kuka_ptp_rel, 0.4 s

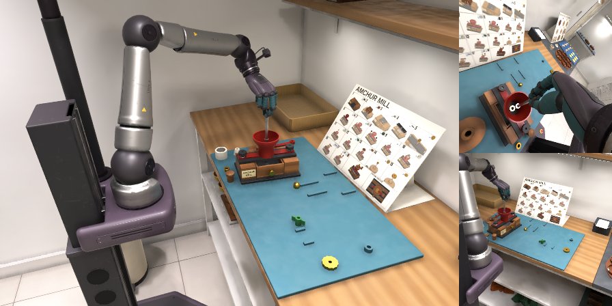R joints -56 27 -32 84 -24 77 100, 520 161 251, 0 0 -100, 39 -92 0, 0, tips 15 41 125, 24 54 126, 7 54 126, -10 41 60, -21 41 54. Torso joints 687. Base. Camera 113 -862 748, 22 83 -51, 96 -28 -5

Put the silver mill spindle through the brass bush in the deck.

PTP_REL {A1 -0.08, A2 0.73, A3 0.15, A4 1.24, A5 -0.01, A6 -1.39, A7 0.97}
GRIP(0.5)
